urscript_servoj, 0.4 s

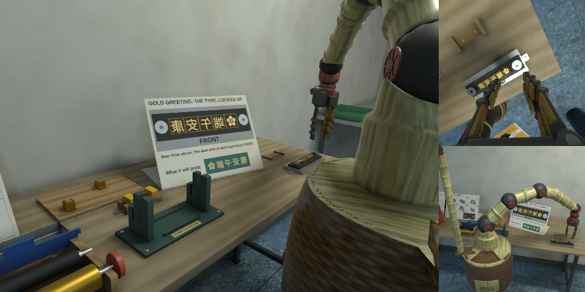R joints 71 49 20 57 0 54 150, 285 -717 926, 0 -1 -100, -66 -76 0, 50. Torso joints 292. Base. Camera 95 528 1229, 44 -85 -30, -88 -48 6
servoj([1.2308, 0.8501, 0.3417, 0.9989, 0.0029, 0.9364, 2.6235])
rq_move(159)
set_torso([0.292])
set_base([0.000, 0.000, 0.0000])

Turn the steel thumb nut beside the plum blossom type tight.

servoj([1.2311, 0.7771, 0.3486, 1.0537, 0.0029, 0.9594, 2.6231])
rq_move(120)
